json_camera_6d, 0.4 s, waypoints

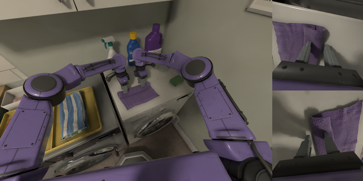R 39 -53 720, 8 74 67, 42 58 -69, 39. L -82 -6 684, 8 74 67, -42 -58 69, 39. Base. Head -8 52. Camera 565, 0 -61 -79
{"right": {"position": [0.039, -0.053, 0.720], "rotation": [0.903, -0.338, 0.264, 0.421, 0.583, -0.694], "gripper": 0.039}, "left": {"position": [-0.082, -0.006, 0.684], "rotation": [-0.902, 0.340, -0.267, -0.425, -0.583, 0.692], "gripper": 0.039}, "base": [0.000, 0.000, 0.000], "head": [-0.140, 0.909]}

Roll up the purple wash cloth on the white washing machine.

{"right": {"position": [0.039, -0.047, 0.727], "rotation": [0.901, -0.342, 0.268, 0.425, 0.566, -0.706], "gripper": 0.030}, "left": {"position": [-0.081, 0.002, 0.691], "rotation": [-0.899, 0.344, -0.270, -0.428, -0.566, 0.704], "gripper": 0.030}, "base": [0.000, 0.000, 0.000], "head": [-0.138, 0.909]}
